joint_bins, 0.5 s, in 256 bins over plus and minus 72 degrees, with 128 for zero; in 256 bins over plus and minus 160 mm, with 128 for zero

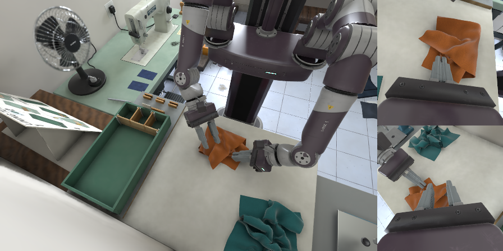R joints -2 18 39 94 -79 -34 -139, 530 -50 112, 47 56 -68, 76 -65 -1, 32. L joints 3 42 38 70 -115 -55 -141, 506 46 22, 4 -74 -67, -100 -5 0, 2. Torso joints 692. Base. Camera 814 15 657, -49 -25 -84, -39 92 -4

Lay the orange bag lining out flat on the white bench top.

128 128 128 128 128 128 128 88 130 111 131 142 127 127 128 14 128 128 128 128
